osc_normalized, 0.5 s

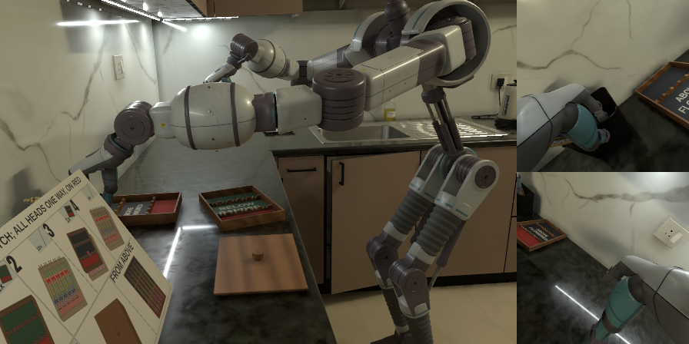R 677 -332 1066, 0 0 -100, 100 0 0, 119, tips 21 -14 152, 30 130 154, 6 130 155. L 1038 340 929, 9 -2 -100, -95 28 -10, 0, tips 22 -46 152, 33 -66 154, 8 -64 154. Base. Camera 814 1361 1284, -16 -95 -28, -98 18 -4

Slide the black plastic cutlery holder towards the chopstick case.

[0.000, 0.000, 0.000, 0.000, 0.000, 0.000, -1.00, 0.000, 0.000, 0.000, 0.000, 0.000, 0.000, 0.000, 0.000, 0.000, -0.291, -0.109, 0.000, 0.000, -0.005, 0.187, 1.00, 0.000, 0.000, 0.000, 0.000, 0.000, 0.000, 0.000, 0.000, 0.000, 0.000, 0.000, 0.000]
